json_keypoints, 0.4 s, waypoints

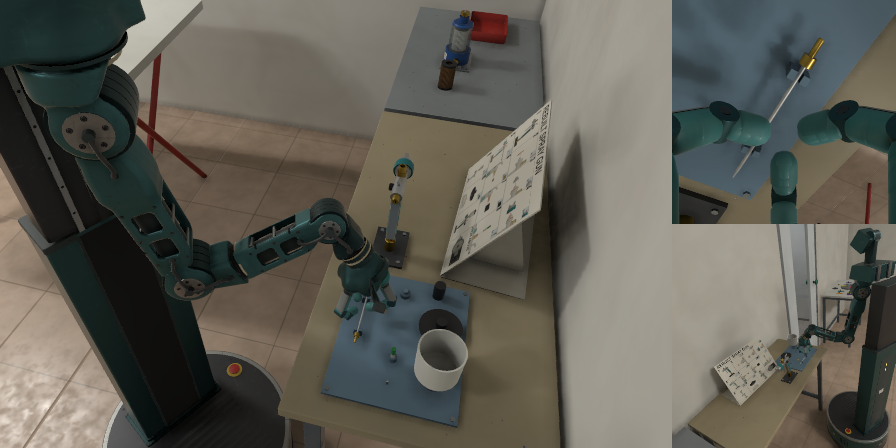R 316 299 861, 0 0 -100, -86 -50 0, 21, tips 0 -19 136, 16 9 137, -16 9 137. Base. Camera 718 -205 1735, -49 52 -70, 71 70 2
{"arm": {"points": [316.8, 298.8, 981.2, 334.0, 309.1, 861.1, 298.7, 288.5, 861.2], "thumb": [0.0, -18.7, 136.3], "index": [16.3, 9.4, 136.6], "middle": [-16.2, 9.4, 136.7]}, "base": [0.0, 0.0, 0.000]}

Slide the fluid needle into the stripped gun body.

{"arm": {"points": [317.4, 297.9, 938.0, 335.0, 308.4, 818.0, 299.1, 287.5, 818.0], "thumb": [0.0, -19.0, 136.7], "index": [16.7, 9.7, 136.9], "middle": [-16.6, 9.7, 137.0]}, "base": [-0.1, 0.0, 0.000]}
